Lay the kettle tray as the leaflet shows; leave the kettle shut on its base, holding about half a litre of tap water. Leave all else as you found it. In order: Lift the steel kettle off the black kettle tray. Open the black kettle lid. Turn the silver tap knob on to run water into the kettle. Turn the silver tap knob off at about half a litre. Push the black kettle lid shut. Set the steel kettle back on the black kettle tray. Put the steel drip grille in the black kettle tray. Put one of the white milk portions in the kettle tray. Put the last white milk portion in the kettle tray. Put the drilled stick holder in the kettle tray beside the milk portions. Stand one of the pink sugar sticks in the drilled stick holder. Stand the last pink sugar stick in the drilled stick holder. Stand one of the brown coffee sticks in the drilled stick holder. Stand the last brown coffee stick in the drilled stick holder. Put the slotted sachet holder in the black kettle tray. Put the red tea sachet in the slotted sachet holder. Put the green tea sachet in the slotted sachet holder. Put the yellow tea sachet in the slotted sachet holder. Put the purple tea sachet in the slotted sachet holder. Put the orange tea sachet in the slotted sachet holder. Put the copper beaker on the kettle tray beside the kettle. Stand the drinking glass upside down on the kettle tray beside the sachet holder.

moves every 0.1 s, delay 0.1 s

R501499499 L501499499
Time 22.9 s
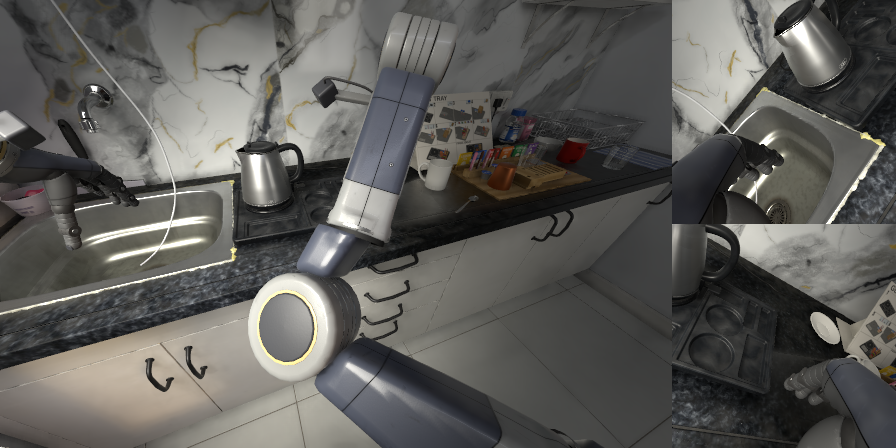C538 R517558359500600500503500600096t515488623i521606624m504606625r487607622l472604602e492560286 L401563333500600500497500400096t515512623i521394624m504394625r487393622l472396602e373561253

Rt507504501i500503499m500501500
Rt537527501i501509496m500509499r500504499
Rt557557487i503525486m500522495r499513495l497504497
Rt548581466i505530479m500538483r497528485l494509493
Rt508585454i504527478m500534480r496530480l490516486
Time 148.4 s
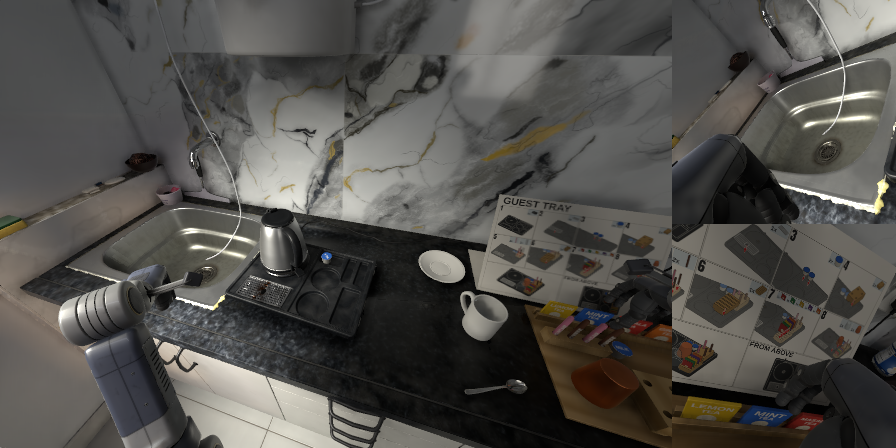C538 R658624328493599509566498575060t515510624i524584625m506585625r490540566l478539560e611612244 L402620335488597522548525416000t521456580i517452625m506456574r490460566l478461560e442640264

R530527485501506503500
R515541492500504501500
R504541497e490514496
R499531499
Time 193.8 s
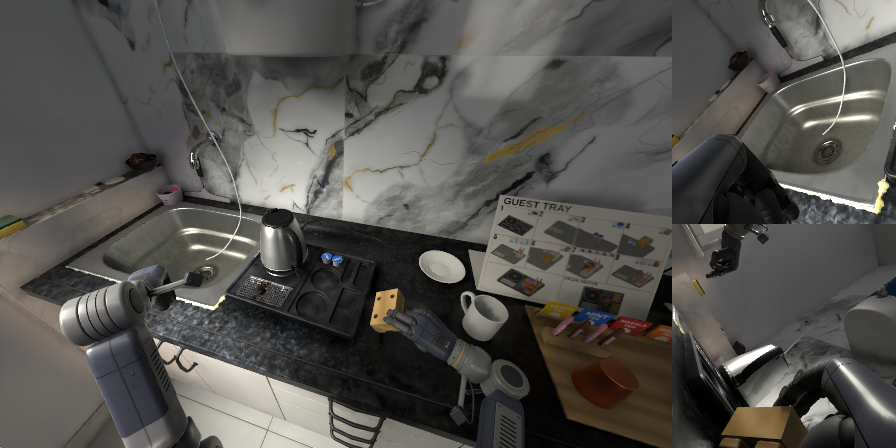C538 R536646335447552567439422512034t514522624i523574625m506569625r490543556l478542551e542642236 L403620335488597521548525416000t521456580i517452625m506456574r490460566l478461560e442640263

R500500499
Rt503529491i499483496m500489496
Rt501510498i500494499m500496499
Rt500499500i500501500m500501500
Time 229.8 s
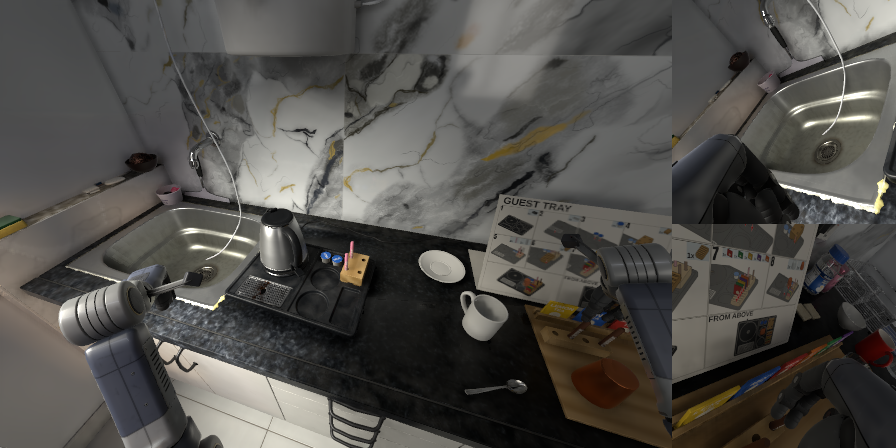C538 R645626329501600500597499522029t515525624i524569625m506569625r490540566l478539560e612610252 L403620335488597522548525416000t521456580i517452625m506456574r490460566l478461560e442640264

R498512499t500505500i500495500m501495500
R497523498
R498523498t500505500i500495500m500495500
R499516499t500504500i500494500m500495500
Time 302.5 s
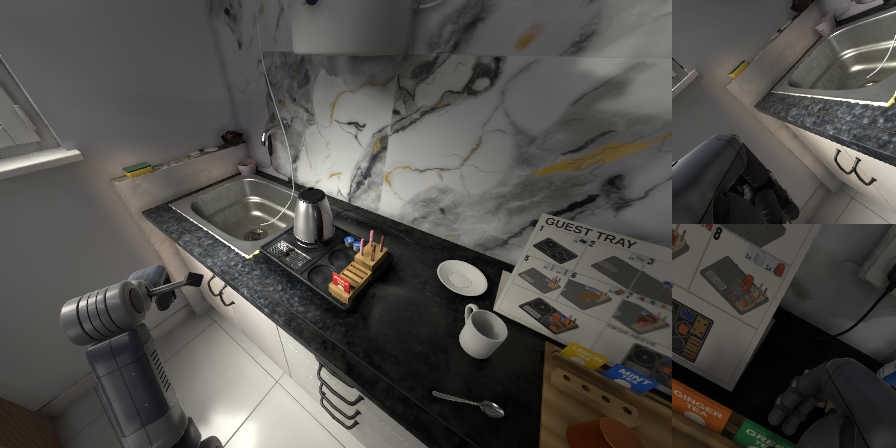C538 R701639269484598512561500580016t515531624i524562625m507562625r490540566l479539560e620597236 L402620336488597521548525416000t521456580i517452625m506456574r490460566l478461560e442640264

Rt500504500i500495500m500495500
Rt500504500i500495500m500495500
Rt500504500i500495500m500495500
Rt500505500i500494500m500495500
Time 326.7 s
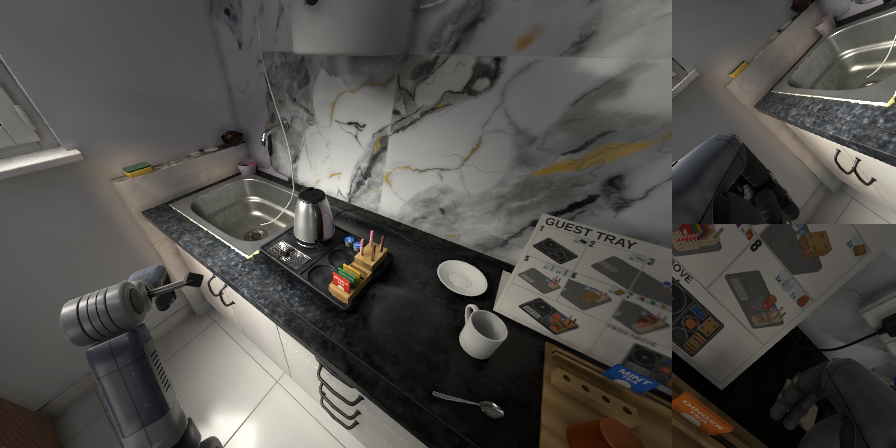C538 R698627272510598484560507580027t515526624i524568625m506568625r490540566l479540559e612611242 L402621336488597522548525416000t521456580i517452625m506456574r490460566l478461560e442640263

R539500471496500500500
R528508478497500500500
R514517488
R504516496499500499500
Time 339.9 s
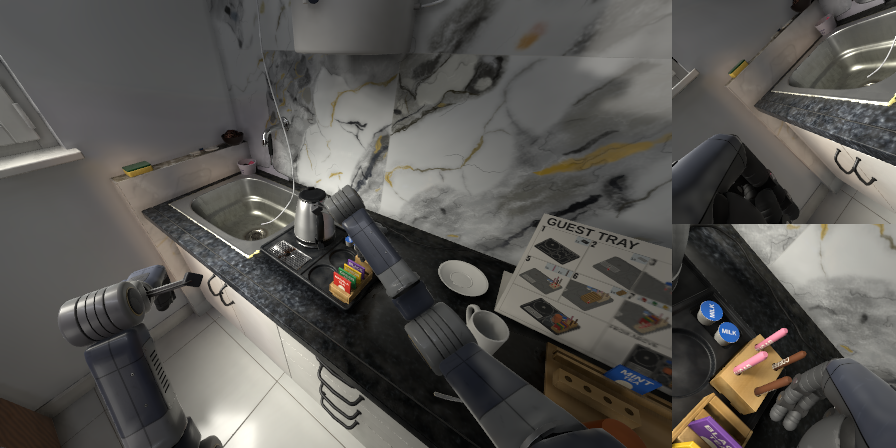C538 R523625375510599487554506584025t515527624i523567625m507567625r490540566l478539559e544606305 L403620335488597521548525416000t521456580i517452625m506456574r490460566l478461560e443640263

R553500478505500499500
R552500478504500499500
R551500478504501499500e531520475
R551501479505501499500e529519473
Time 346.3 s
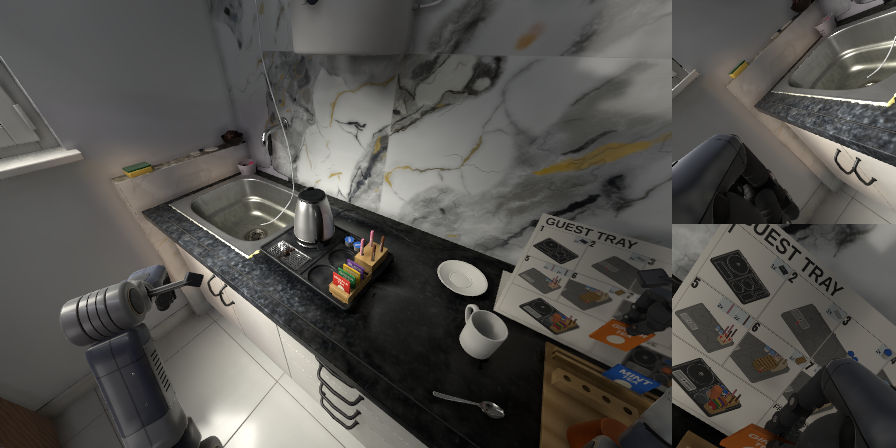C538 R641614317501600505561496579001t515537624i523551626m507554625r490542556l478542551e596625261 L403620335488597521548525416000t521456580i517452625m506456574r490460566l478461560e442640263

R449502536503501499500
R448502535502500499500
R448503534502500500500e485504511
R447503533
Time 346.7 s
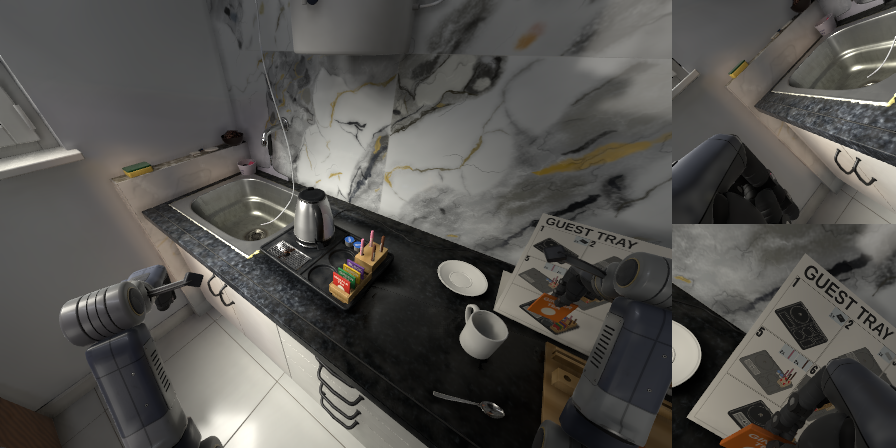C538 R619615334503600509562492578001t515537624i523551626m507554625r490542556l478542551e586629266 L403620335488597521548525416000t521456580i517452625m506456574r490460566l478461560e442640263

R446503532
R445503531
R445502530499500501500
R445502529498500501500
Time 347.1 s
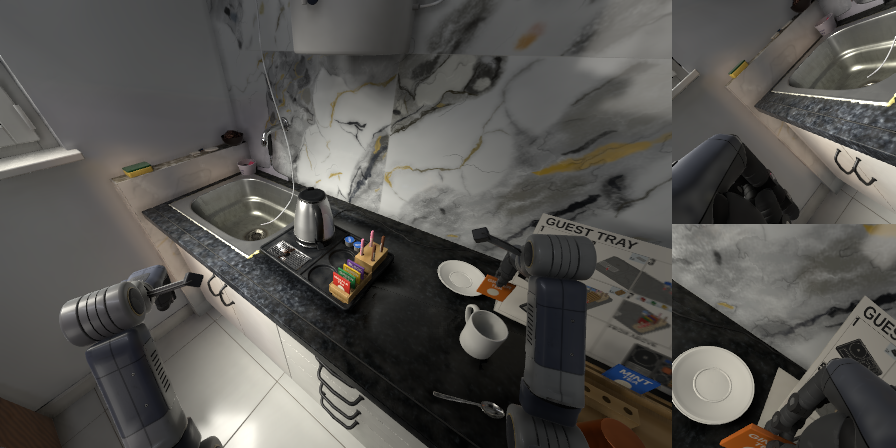C538 R595617348502600509562492578001t515537624i523551626m507554625r490542556l478542551e580629273 L403621335488597522548525416000t521456580i517452625m506456574r490460566l478461560e442640263

R444503528497500502500
R443503527497501502500e485486528
R443502525497501502500
R443502524496500503500
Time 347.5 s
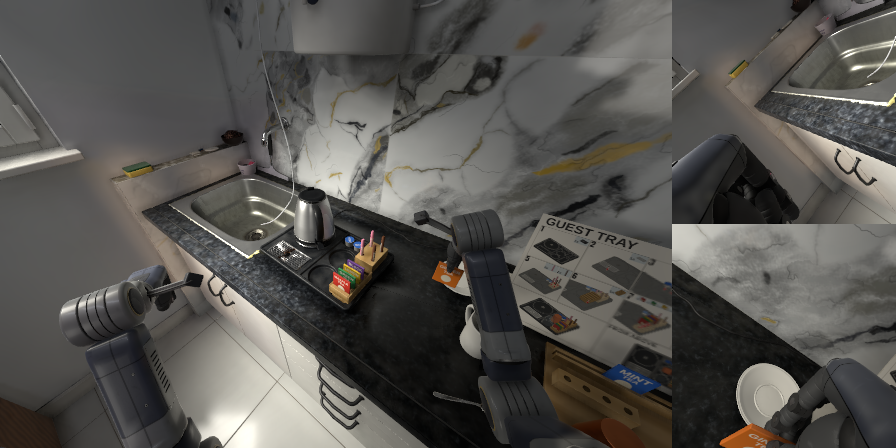C538 R570619360500600504563496578001t515537624i523551626m507554625r490542556l478542551e573625284 L403621335488597521548525416000t521456580i517452625m506456574r490460566l478461560e442640263

R442503524495500503500t503512496i500498498r500501500
R443503524495500503500
R443502524496500503500
R443502524496500503500
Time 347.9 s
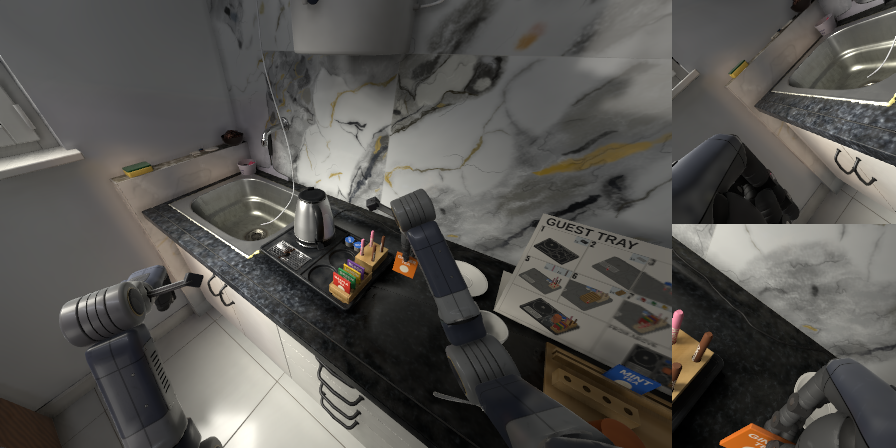C538 R545620371496600497563505577001t515537624i523551626m507554625r490543556l478542551e562617297 L403621335488597522548525416000t521456580i517452625m506456574r490460566l478461560e442640263

R443503524496500503500
R447504522496501503500
R465513514498501503500
R484520506499500502500e494499500
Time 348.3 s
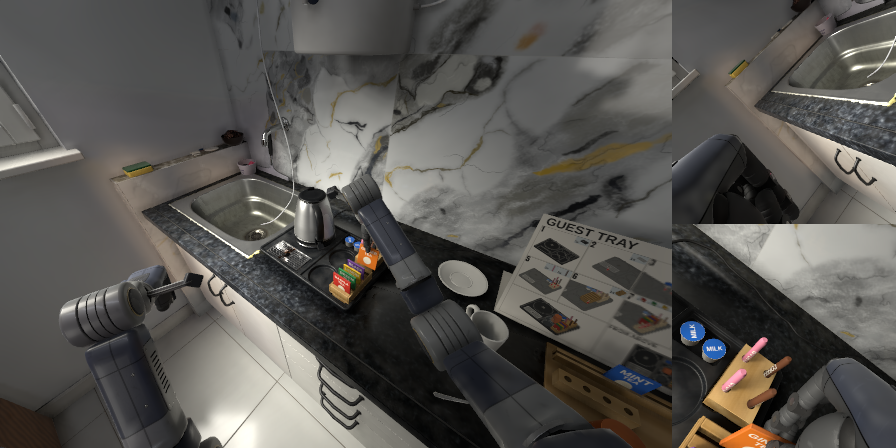C538 R521622380492599490564513576001t515537624i524551626m507554625r490543556l478542551e547605305 L403621335488597521548525416000t521456580i517452625m506456574r490460566l478461560e443640263

R497516501
hold
hold
hold
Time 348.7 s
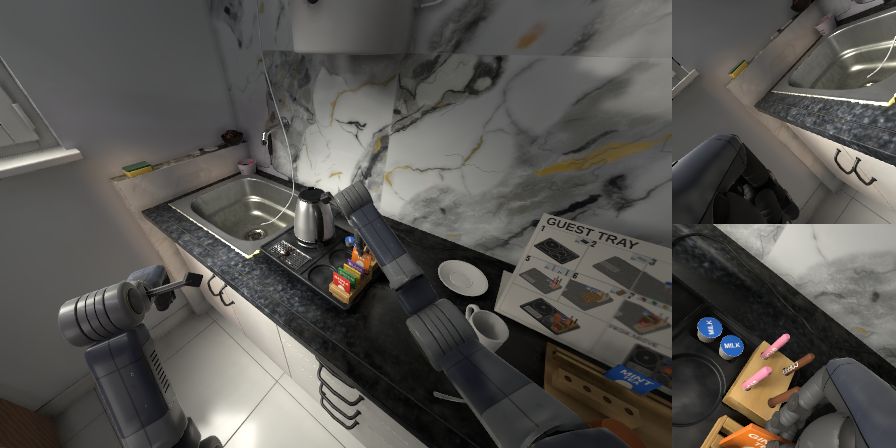C538 R518627381491599489563514576001t515537624i524551626m507554625r490543556l478542551e544605306 L403620335488597521548525416000t521456580i517452625m506456574r490460566l478461560e442640263

R500499499503504497500
R500499499505508495500
R499499499505509494500
R499499499504508494500
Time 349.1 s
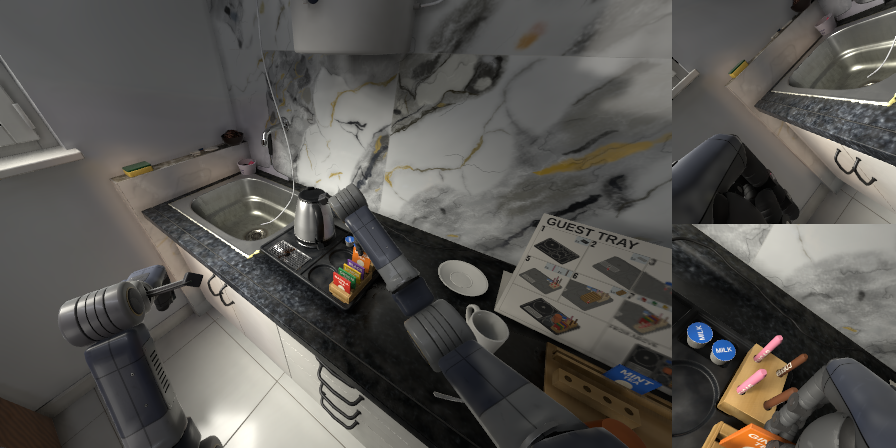C538 R519627382495600494569507572001t515537624i524551626m507554625r490543556l478542551e544605305 L403620335488597522548525416000t521456580i517452625m506456574r490460566l478461560e442640263

R499500500499505493500
R498502502495502492500t504512496i499498498
R497504502495500494500
R498505501497499497500
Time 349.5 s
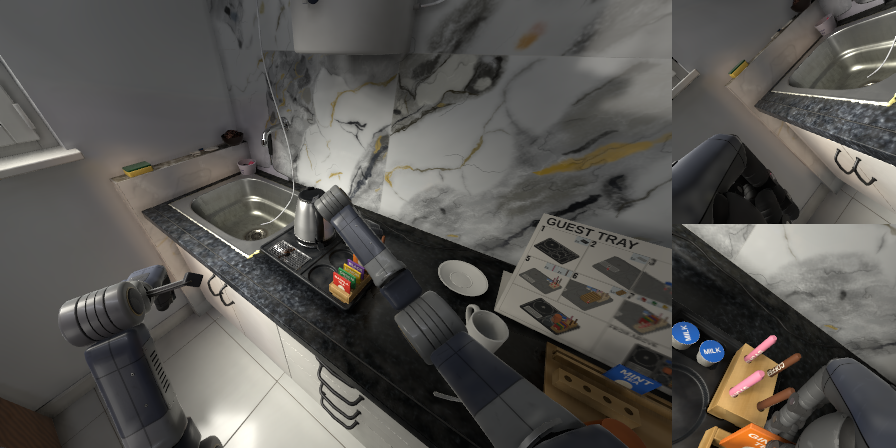C538 R518628383506600492574501567001t515537624i523551626m507554625r490543556l478542551e539601307 L403620335488597522548525416000t521456580i517452625m506456574r490460566l478461560e443640263

R499504501
R498503501
R499504500501500501500
R501505498502500502500
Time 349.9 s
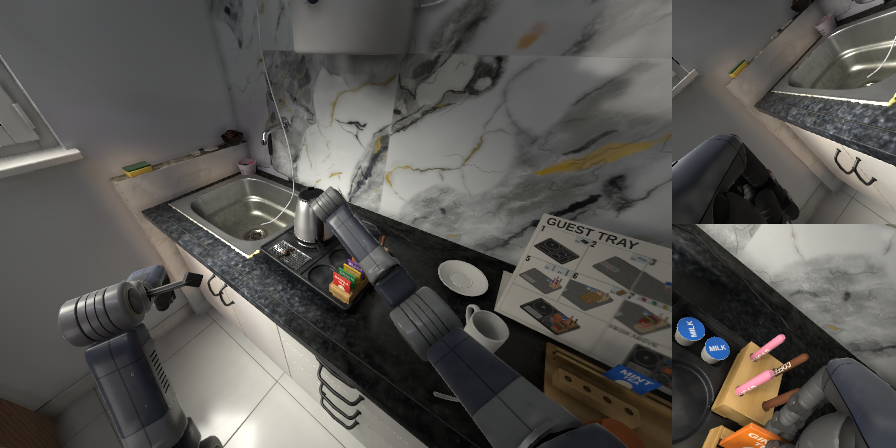C538 R517630383507599490574501568001t515537624i523551626m507554625r490543556l478542551e537599307 L403620335488597522548525416000t521456580i517452625m506456574r490460566l478461560e442640263

R505509495504501504500
R507512494505501505500
R506512495504500505500
R504508497503500503500
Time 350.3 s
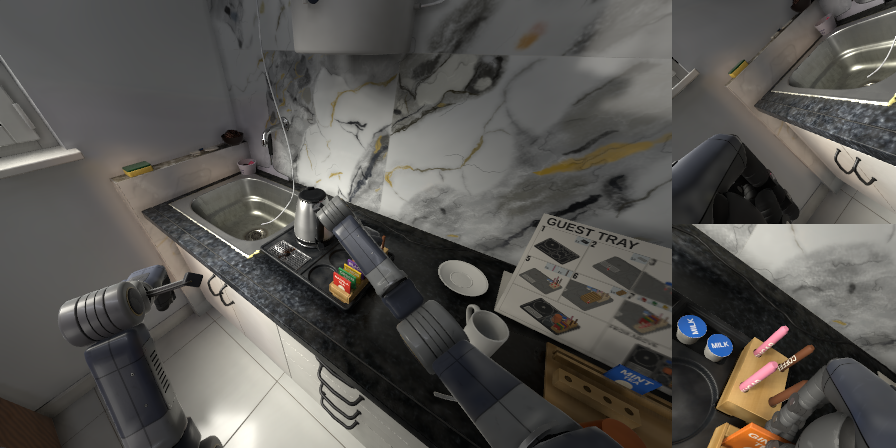C538 R518634382502600496574502567001t515537624i523551626m507554625r490543556l478542551e540605305 L403620335488597521548525416000t521456580i517452625m506456574r490460566l478461560e443640263

R502504498
hold
hold
hold
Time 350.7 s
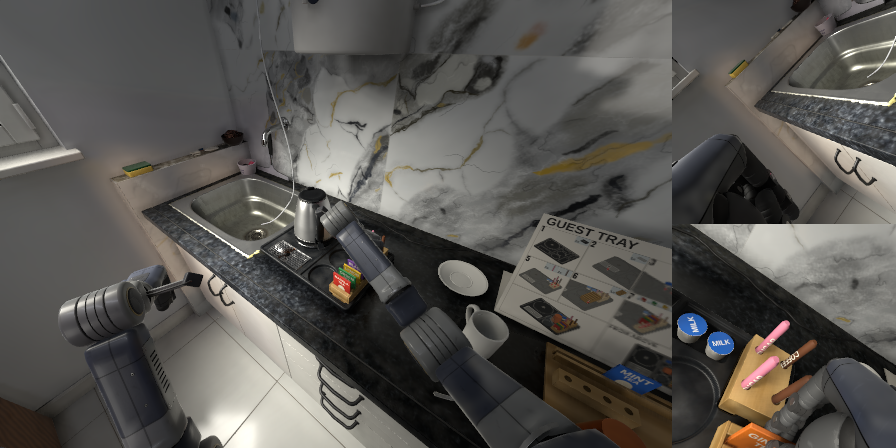C538 R519636382500600498574502567000t515537624i523551626m507554625r490543556l478542551e542608303 L403620335488597522548525416000t521456580i517452625m506456574r490460566l478461560e443640263

R501499499t503509497i501502500m499496498
R501498499t501503499i500499500m500499499
R501492499t500499500i500501500m500501500
R501485499t500498500i500502500m500502500
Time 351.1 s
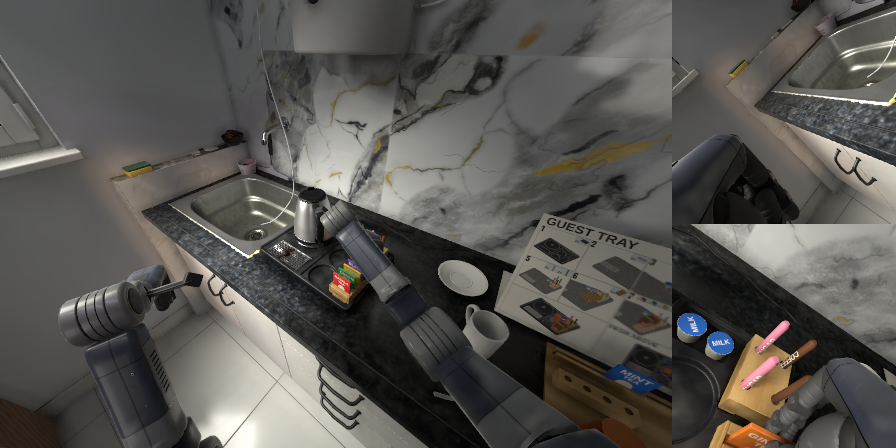C538 R519636382500600497574502567002t515536624i524552626m506554625r490543556l478542551e542608303 L403620335488597521548525416000t521456580i517452625m506456574r490460566l478461560e442640263

R501483499t500497500i500505501m500503500
R501485498t500497500m500504500
R500490499t501495500i500510499m500505500r500498503l500498503
Rt500498500i501512500r500499503l500499503
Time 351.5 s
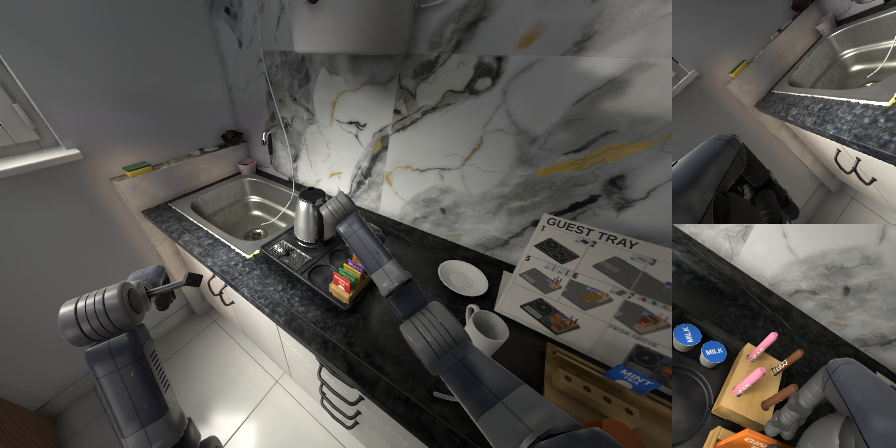C538 R519629382500600498574502567008t515532625i523553626m506558625r490543556l478542551e542606305 L403620335488597522548525416000t521456580i517452625m506456574r490460566l478461560e443640263

Rt500501500i501510500r500498506l501498506
Ri501503500r500499505l501500504
Rr500500504l500500503
Ri500498499r500500502l500500502
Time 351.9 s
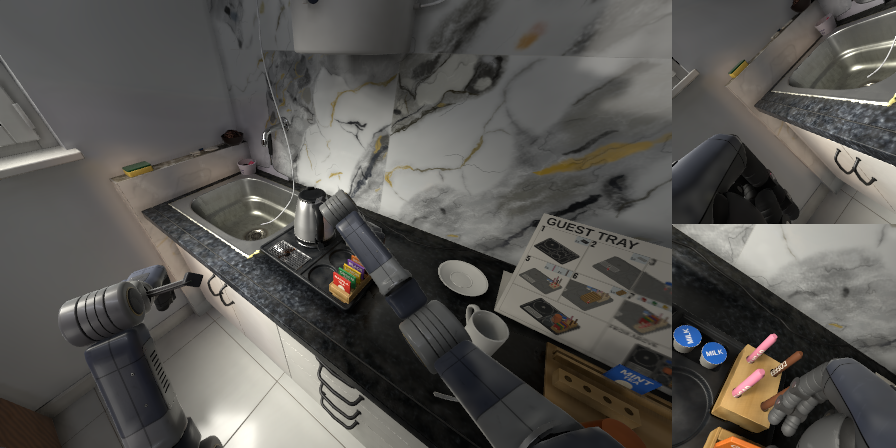C538 R518629382500600498574502567015t515532625i524563626m506561625r490541563l478540557e542605305 L403620335488597521548525416000t521456580i517452625m506456574r490460566l478461560e443640263

Rr500500502
hold
Rr500500502l501499501
hold
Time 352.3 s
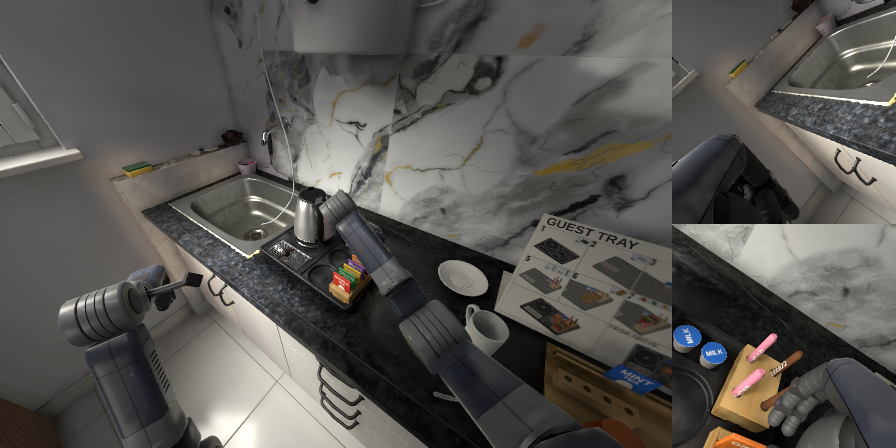C538 R518629382500600498574502567014t515532625i524561625m506561625r490541565l478540558e542605305 L403620335488597522548525416000t521456580i517452625m506456574r490460566l478461560e443640263

R502498498t500496500i500504500m500504500
R507492494501499500500t500488500i500512500m500513500
R514486489502497500500t500480500i500520500m500520500
R527490480504495499500t500475500i500524500m500524500
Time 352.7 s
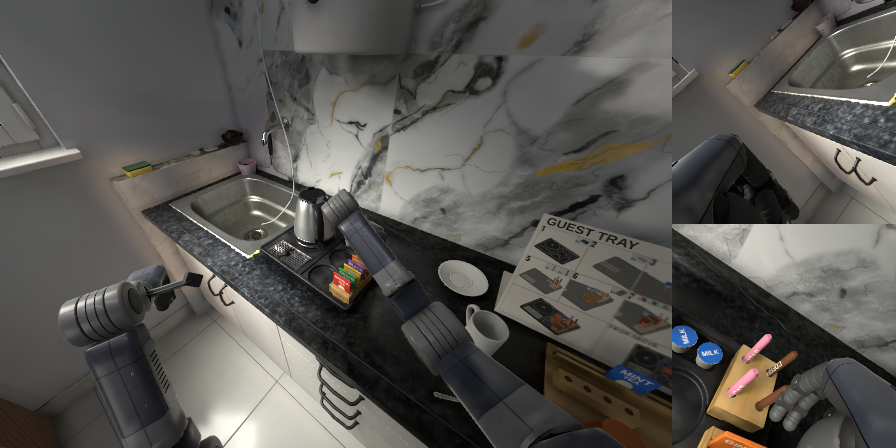C538 R520627380500600499573501568030t515525625i524569625m506570625r490541566l479539559e543606304 L403620335488597521548525416000t521456580i517452625m506456574r490460566l478461560e443640263

R539497472506493498500t500480500i500519500m500519500
R544501467507492498500
R544501466507492498500e536532466
R543501467507492498500
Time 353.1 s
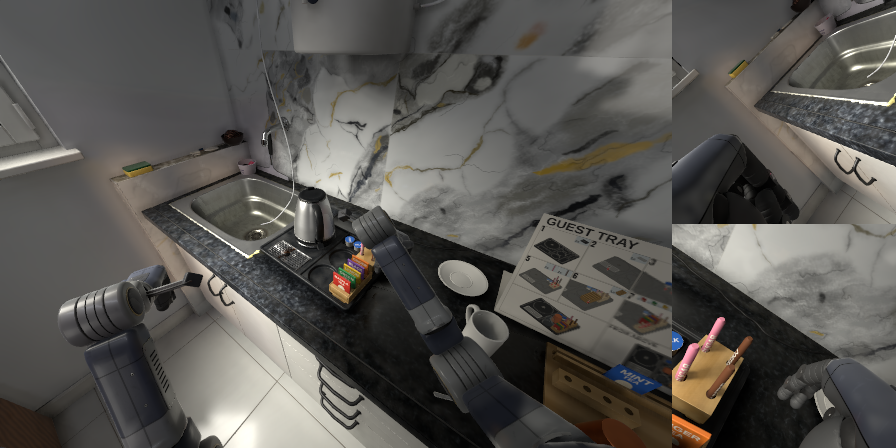C538 R537626369502600508566492575075t515502625i524592626m507592625r490541566l479539559e555619295 L403620335488597521548525416000t521456580i517452625m506456574r490460566l478461560e442640263

R542501467506492498500
R542501466505492498500
R541500466505492498500
R540501465504492498500
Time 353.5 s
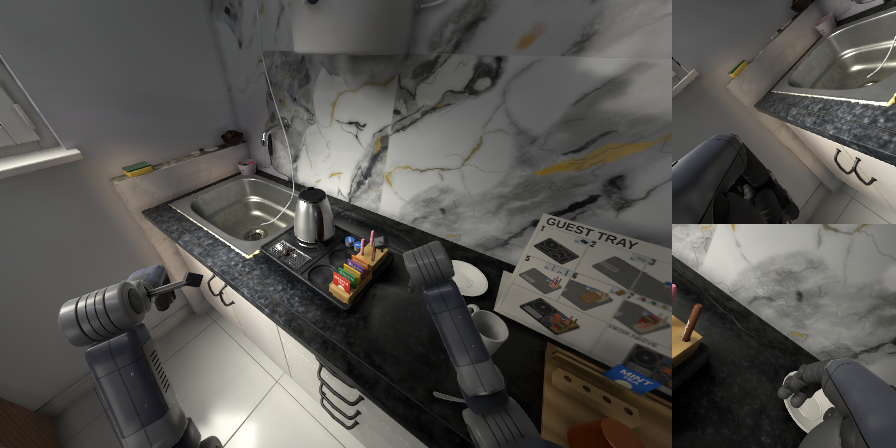C538 R555626355503598518556484582076t515501625i524592626m507592625r490541566l479539559e567632277 L403621335488597521548525416000t521456580i517452625m506456574r490460566l478461560e442640263

R540501463503492498500
R538501462501493499500
R537501462500493499500
R536501461499493499500
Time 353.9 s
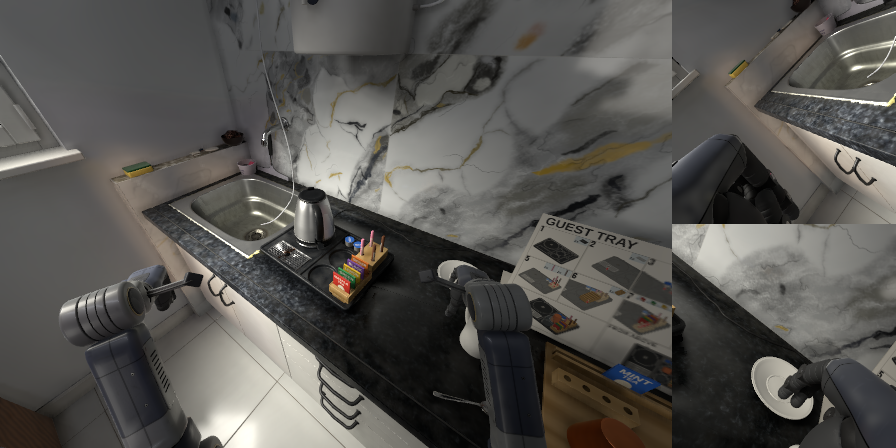C538 R572627340503598522546479587077t515501625i524592626m507593625r490541566l479539559e566640256 L403620335488597522548525416000t521456580i517452625m506456574r490460566l478461560e442640264

R535501460498493499500
R534501459497493499500
R533501458496493500500
R532501458495493500500
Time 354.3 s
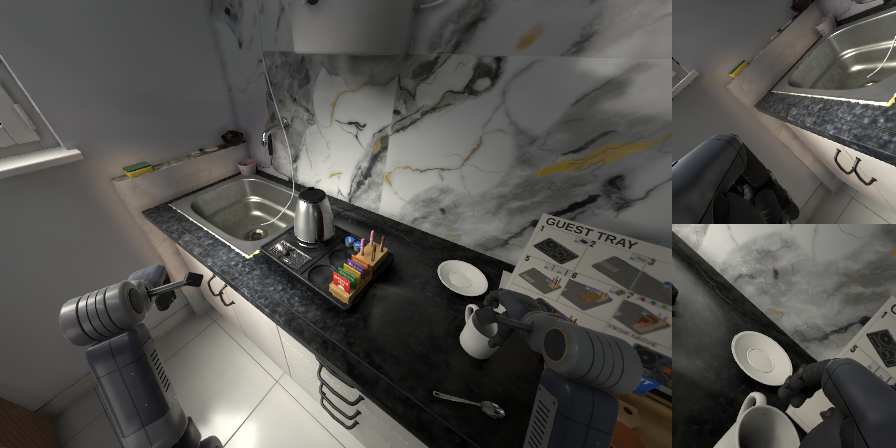C538 R587627323501598519536481591077t515501625i524592626m507593625r490541566l479539559e560642245 L403620335488597522548525416000t521456580i517452625m506456574r490460566l478461560e442640264

R531501457494493499500
R531500457494493499500
R531501457494494500500
R531501458494494500500e522496499
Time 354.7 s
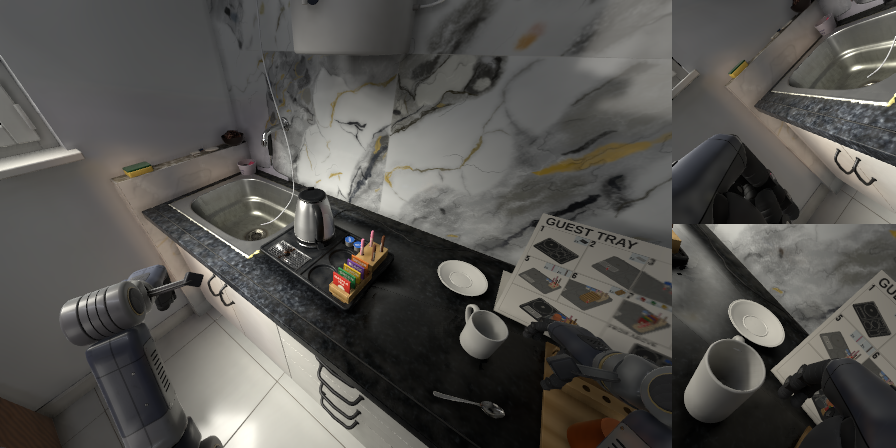C538 R601628304501599512526489596077t515501625i524592626m507593625r490541566l479539559e562642245 L403620336488597522548525416000t521456580i517452625m506456574r490460566l478461560e442640264

R530501459494494500500
R526500464495494500500e523495494
R521500471496495500500e521494483
R519500474497496500500e520493473
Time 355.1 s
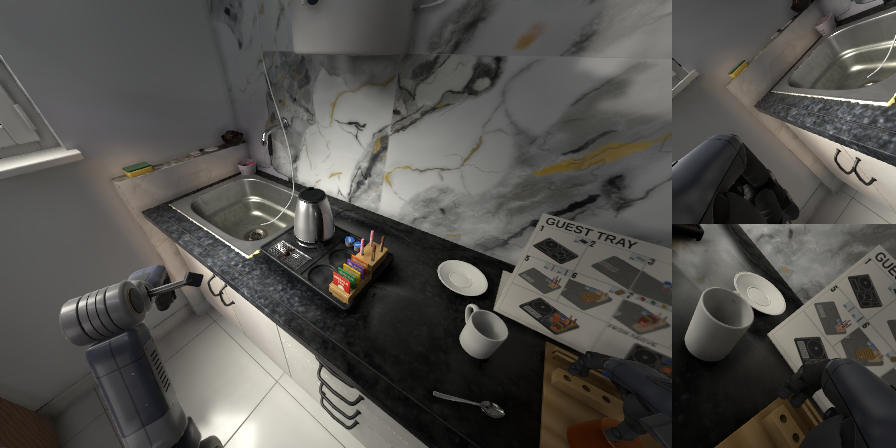C538 R613628287500600505517496598077t515501625i524592626m507593625r490541566l479539559e571640243 L403620336488597522548525416000t521456580i517452625m506456574r490460566l478461560e442640264

R516503476497497500500e514494476
R513507479497498500500e506497484
R509506487498499500500
hold
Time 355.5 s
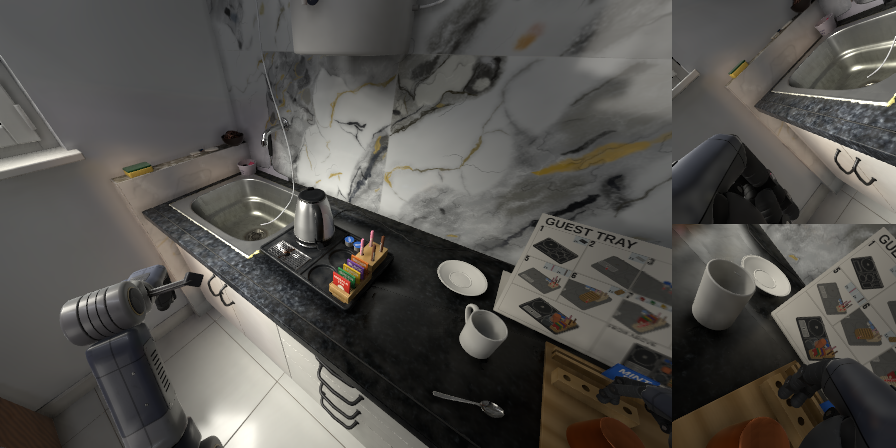C538 R620630278499600500513500599077t515501625i524592626m507593625r490541566l479539559e577638234 L403620336488597522548525416000t521456580i517452625m506456574r490460566l478461560e442640264

hold
hold
hold
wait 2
R498500499
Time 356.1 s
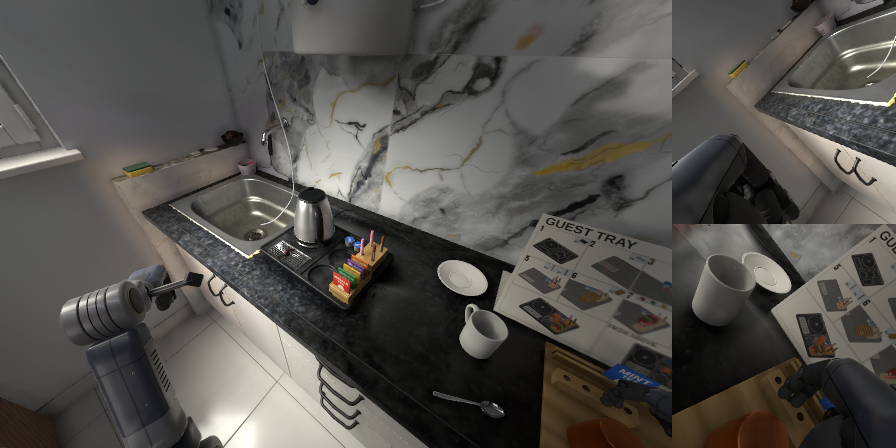C538 R621630278500600500513500599077t515501625i524592626m507593625r490541566l479539559e577638234 L403620336488597522548525416000t521456580i517452625m506456574r490460566l478461560e442640264

hold
hold
R500510500i500499500m500498500
R500520500500499499500t500503500i500496500m500495500e480507508
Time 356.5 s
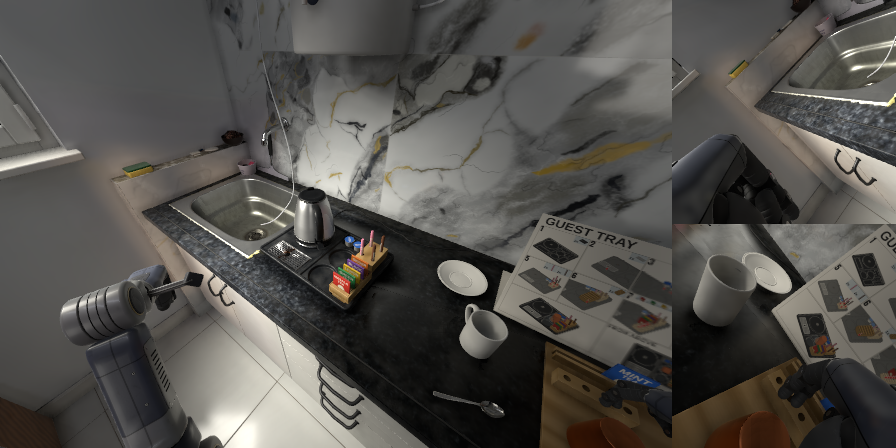C538 R620631278500600500513500599077t515501625i524592626m507593625r490541566l479539559e577638234 L403620336488597522548525416000t521456580i517452625m506456574r490460566l478461560e442640264

R500521499m500495500e480507510
R499515499t500503500i500496500m500495500e485504507
R499507498t500503500i500496500m500495500
Rt500503500i500496500m500495500
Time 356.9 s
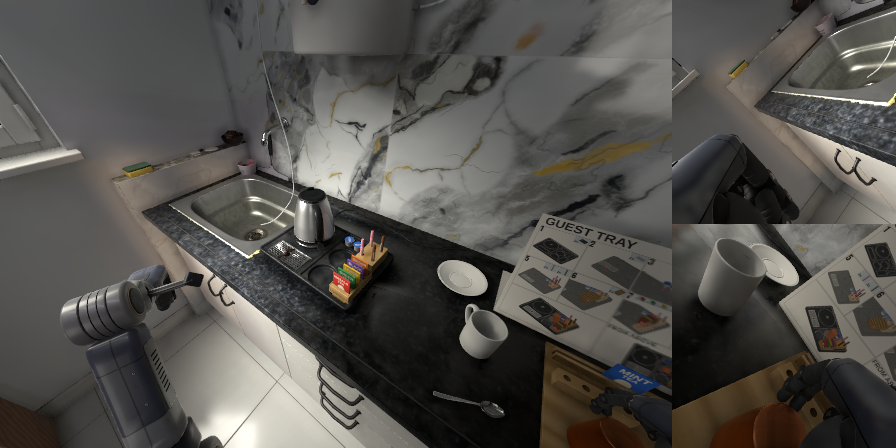C538 R620639278500600500512500599069t515503625i524588626m506587625r490541566l479539559e569640237 L403621336488597521548525416000t521456580i517452625m506456574r490460566l478461560e442640264

Rt500503500i500496500m500495500
Rt500503500i500496500m500495500
Rt500503500i500496500m500495500
Rt500504500i500495500m500495500
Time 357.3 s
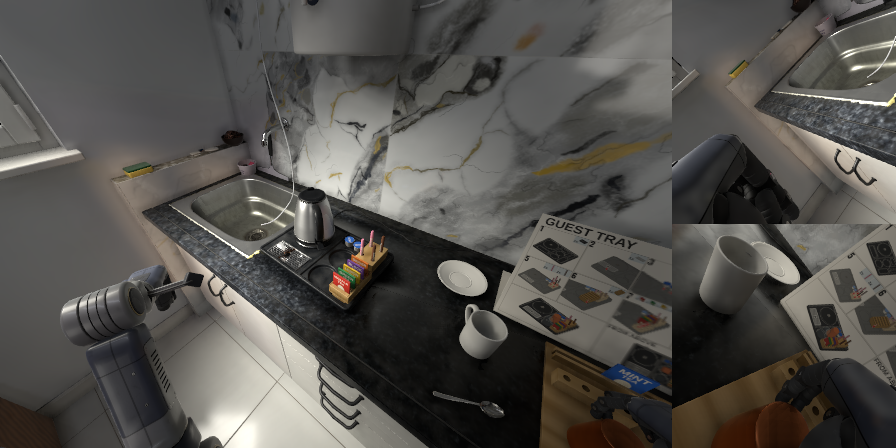C538 R620639278500600500512500599060t515507625i524583626m506581625r490541566l479539559e568641237 L403621336488597522548525416000t521456580i517452625m506456574r490460566l478461560e442640264

Rt500499500i500495500m499500500
Ri500495500m500501500
Rt500507499i500498499m500496499r500500499
R500498499t501517499i499495499m500492498r500500497l500500498
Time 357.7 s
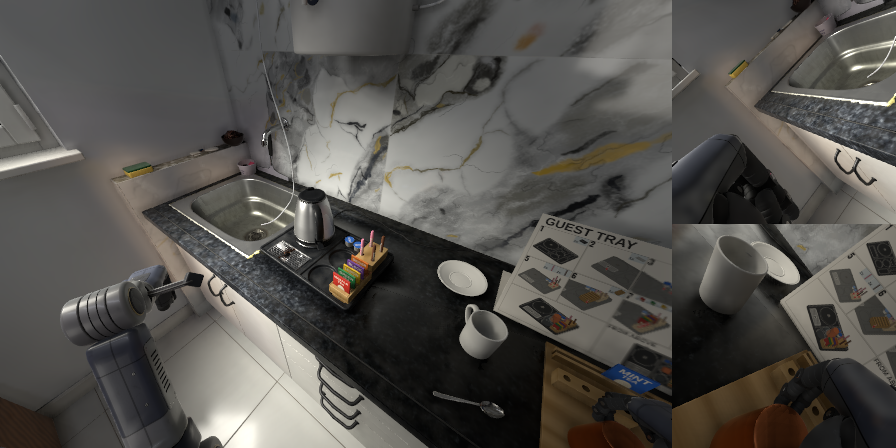C538 R620639278501600500512500599058t515506625i524578626m506579625r490541566l479539559e569641237 L403621336488597522548525416000t521456580i517452625m506456574r490460566l478461560e442640263

R500491500t502523498i499492499m500490498l501500497
R500480500t501520498i499490499r500500497
R500465500501500500500t501521498i499488499m500488498r500500497l501501497e532488483
R499454501r500500497e545479469
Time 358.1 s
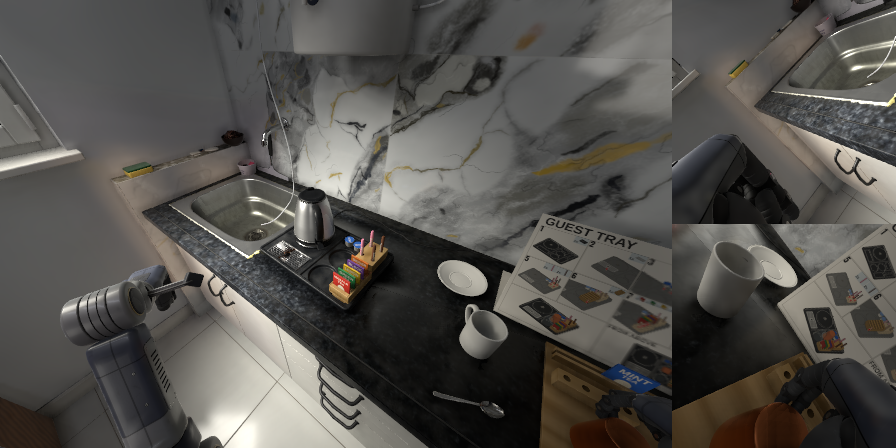C538 R620635278501600500512500599054t515510624i524579625m506578625r490540563l479539557e572640236 L403621336488597522548525416000t521456580i517452625m506456574r490460566l478461560e442640263

R493449507r500500497l500500498e551472469
R483450516t501522497m500489497r500500497l500500498e550467479
R470466528500498501500e536476498
R460484540r500501497l500501498e521488517
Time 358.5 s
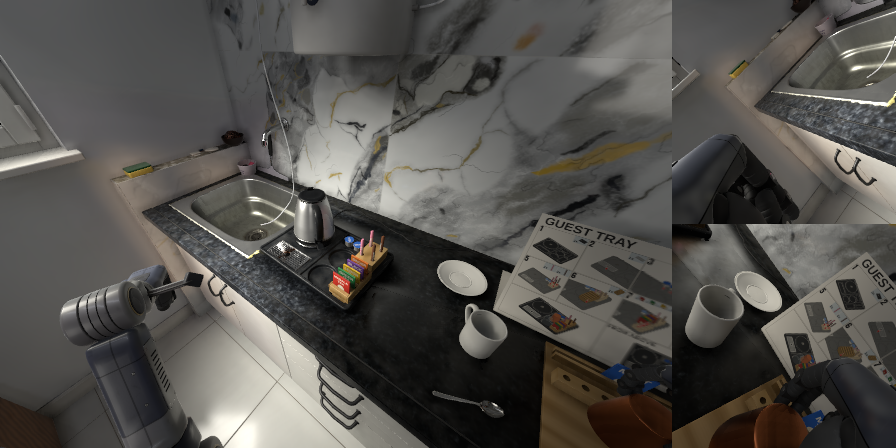C538 R617614282501600500512500599053t515509625i524578626m506577626r490540560l479540554e593628225 L402620336488597522548525416000t521456580i517452625m506456574r490460566l478461560e442640264

R457493546500498501500
R457496546501498500500e514493529
R457497545501498500500r499501499l500501499e521483522
R456497544501498500500e531469518
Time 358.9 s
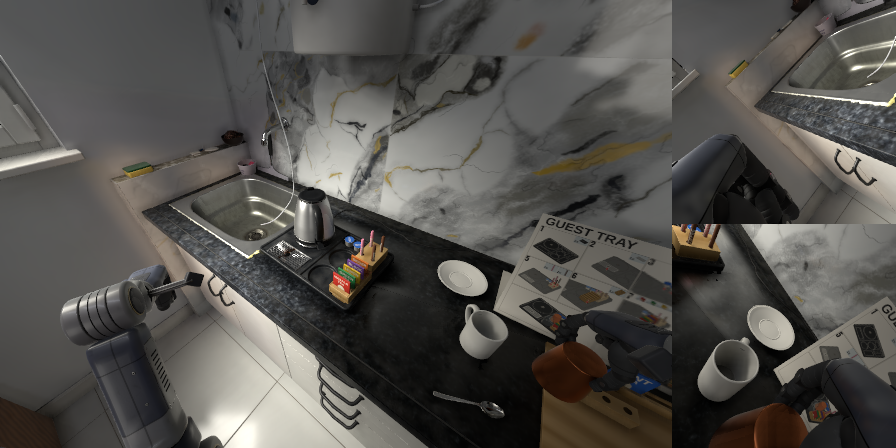C538 R599610301501600499509501600053t515509625i524578626m506577625r490541557l479541552e602623235 L403621336488597521548525416000t521456580i517452625m506456574r490460566l478461560e442640263

R456497545501498500500e533462525
R457498545501498501500r500501499e522469541
R457498546501498501500e508478554
R457497547501498500500e498482560
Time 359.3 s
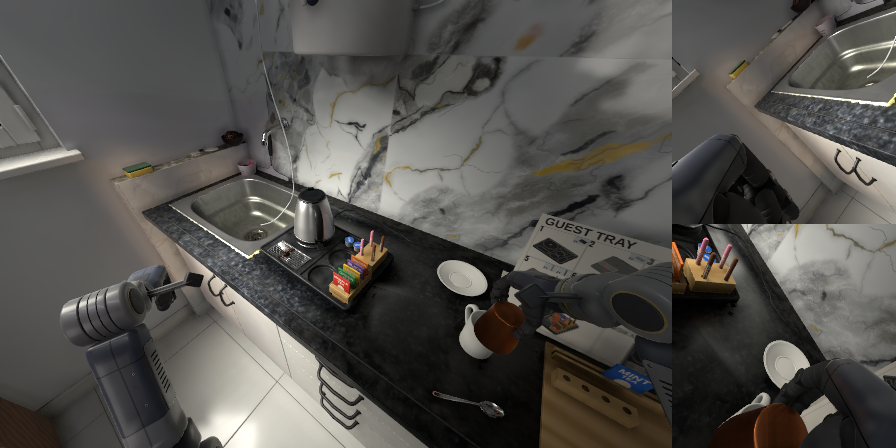C538 R580609321501600499505501600053t515509624i524578626m506577625r490542556l478542551e614609248 L403620336488597522548525416000t521456580i517452625m506456574r490460566l478461560e442640264

R457497546501498500500e492482558
R456497546501498500500e487483555
R457497546501498500500
R457497546501498500500
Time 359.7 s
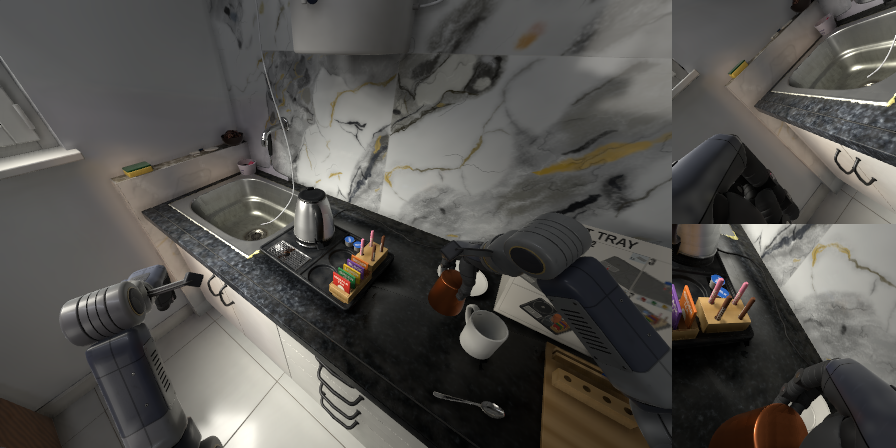C538 R561608341501600499502500600053t515509624i524578626m506577625r490543556l478542551e611600273 L403620335488597521548525416000t521456580i517452625m506456574r490460566l478461560e442640263

R457497546501498501500
R458497546501498501500e468483542
R458497546501498500500e465485538
R458497546501498500500e459487536
